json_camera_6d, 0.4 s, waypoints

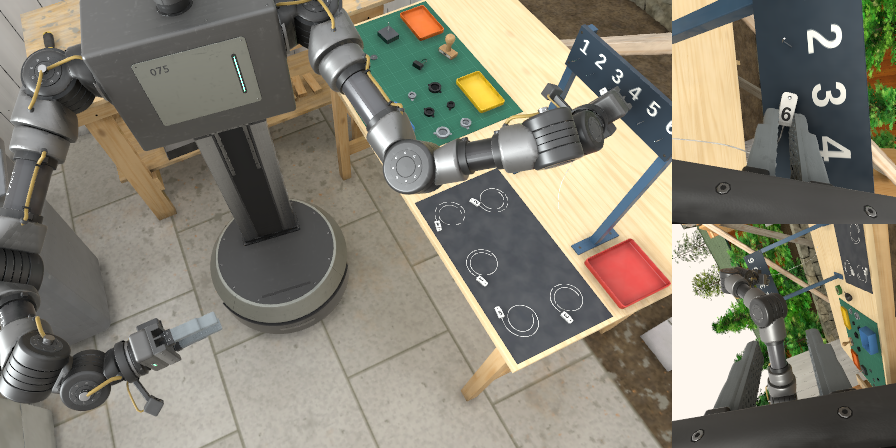R -212 170 817, 89 -38 25, -8 41 91, 40. L 534 -241 943, 63 -45 63, 51 -36 -78, 12. Camera 1916, -7 -49 -87
{"right": {"position": [-0.212, 0.170, 0.817], "rotation": [0.445, 0.830, -0.336, -0.076, 0.409, 0.910], "gripper": 0.040}, "left": {"position": [0.534, -0.241, 0.943], "rotation": [-0.581, -0.814, -0.004, 0.513, -0.362, -0.778], "gripper": 0.012}}

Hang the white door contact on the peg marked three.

{"right": {"position": [-0.212, 0.170, 0.817], "rotation": [0.448, 0.827, -0.339, -0.076, 0.413, 0.907], "gripper": 0.040}, "left": {"position": [0.538, -0.240, 0.947], "rotation": [-0.611, -0.792, -0.010, 0.404, -0.301, -0.864], "gripper": 0.000}}
